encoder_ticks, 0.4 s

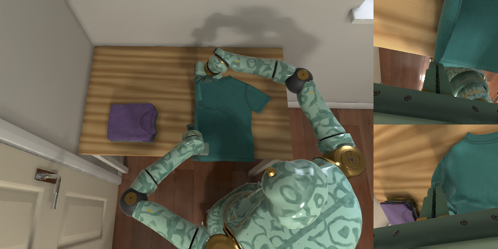R joints 100 20 -92 63 -111 74 -121, 686 -90 935, 31 28 -91, -52 -75 -41, 3. L joints 94 33 -97 115 111 -96 76, 422 99 853, -3 -5 -100, -58 -82 6, 3. Torso joints 262. Base. Camera 224 242 2015, 27 -15 -95, -55 -83 -3
3189,2280,999,2770,790,2891,666,3,3113,2427,948,3352,3315,955,2911,3,262,0,0,2048

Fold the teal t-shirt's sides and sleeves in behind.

3185,2372,996,2873,799,2899,663,1,3146,2361,901,3371,3291,914,3023,2,262,0,0,2048
